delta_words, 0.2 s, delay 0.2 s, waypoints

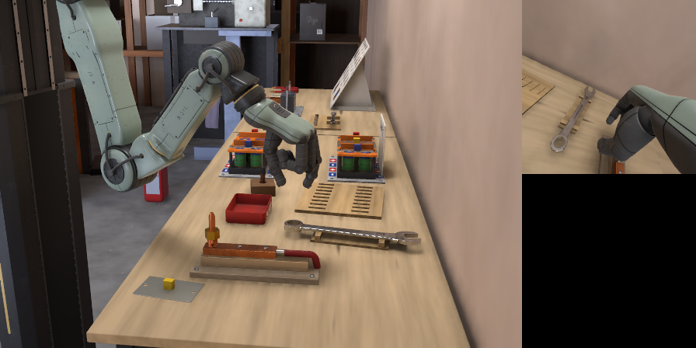R 64 362 1099, 7 100 4, 93 -5 -37, 19, tips 19 30 148, 20 83 150, 8 52 89, -14 48 79. Base. Camera 513, 0 31 95, 100 0 0

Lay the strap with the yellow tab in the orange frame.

R left 23 down 2 near 51 tipnear 2 tipleft 1 close 1t500499500i500499500m500500500r500501500 B500500500
